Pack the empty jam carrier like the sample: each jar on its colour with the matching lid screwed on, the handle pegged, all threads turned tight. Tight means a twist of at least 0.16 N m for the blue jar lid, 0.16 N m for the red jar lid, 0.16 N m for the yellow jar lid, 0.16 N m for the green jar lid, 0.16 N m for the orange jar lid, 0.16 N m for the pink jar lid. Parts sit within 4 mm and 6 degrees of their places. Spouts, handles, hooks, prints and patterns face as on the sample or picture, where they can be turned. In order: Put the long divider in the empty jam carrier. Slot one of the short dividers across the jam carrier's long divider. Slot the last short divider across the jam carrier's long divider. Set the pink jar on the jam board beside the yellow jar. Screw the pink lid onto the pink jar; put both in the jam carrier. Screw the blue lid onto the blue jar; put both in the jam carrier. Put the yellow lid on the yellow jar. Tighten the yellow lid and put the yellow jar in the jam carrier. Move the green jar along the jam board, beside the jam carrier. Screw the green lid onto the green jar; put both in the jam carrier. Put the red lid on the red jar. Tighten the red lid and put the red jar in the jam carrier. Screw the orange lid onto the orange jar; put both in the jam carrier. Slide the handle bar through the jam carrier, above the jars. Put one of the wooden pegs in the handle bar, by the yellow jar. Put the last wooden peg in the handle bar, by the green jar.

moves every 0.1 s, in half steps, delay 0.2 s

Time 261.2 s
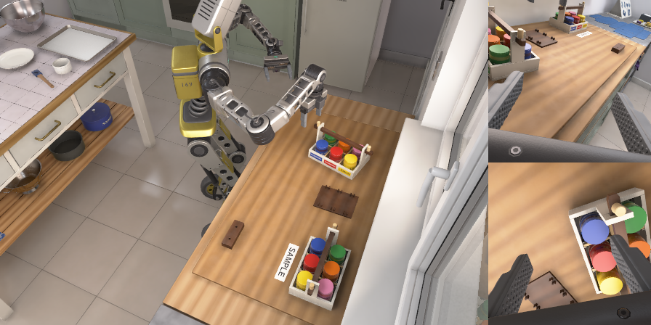C548 R556777554501600500572499570080e506744507 L530781629512518402401500488090e487763744

hold
hold
hold
hold
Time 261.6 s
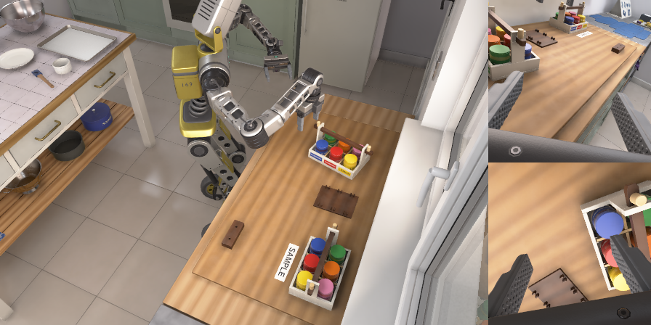C548 R554777550500600500573500569080e502745504 L530781629512518402401500488090e487763744

hold
hold
hold
hold
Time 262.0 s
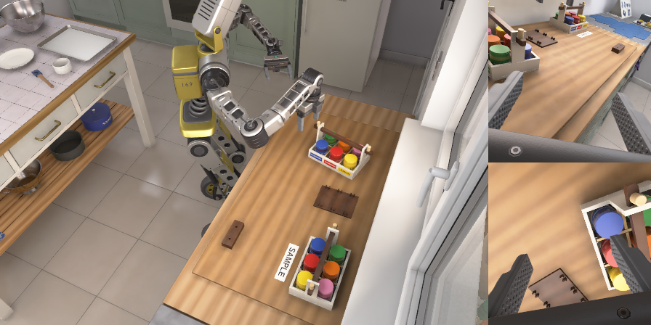C548 R554777550500600500573500569080e502745504 L530781629512518402401500488090e487763744

hold
hold
hold
hold
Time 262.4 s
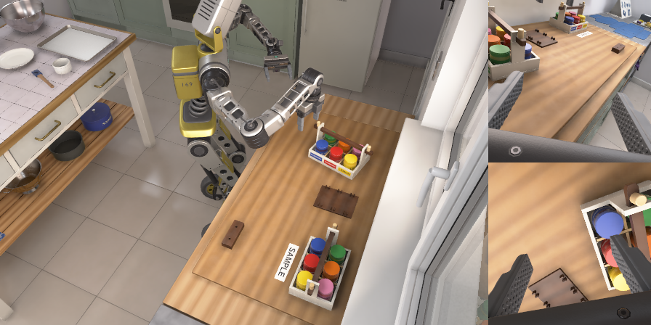C548 R554777550500600500573500569080e502745504 L530781629512518402401500488090e487763744

done
